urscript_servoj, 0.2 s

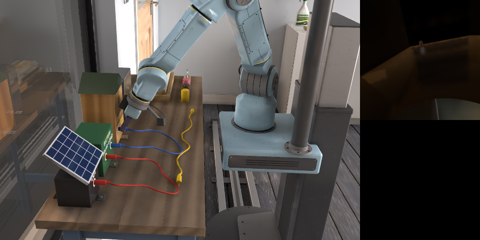R joints -64 33 -37 120 14 11 17, 498 255 54, 47 0 -88, 0 -100 0, 11. Torso joints 465. Base. Camera 286 1250 553, 4 -90 -43, -100 -5 2
servoj([-1.1235, 0.5732, -0.6422, 2.0870, 0.2483, 0.1996, 0.2966])
rq_move(217)
set_torso([0.465])
set_base([0.000, 0.000, 0.0000])

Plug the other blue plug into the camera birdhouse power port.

servoj([-1.1260, 0.5716, -0.6432, 2.0911, 0.2489, 0.1973, 0.2979])
rq_move(181)
set_base([0.000, 0.000, 0.0004])
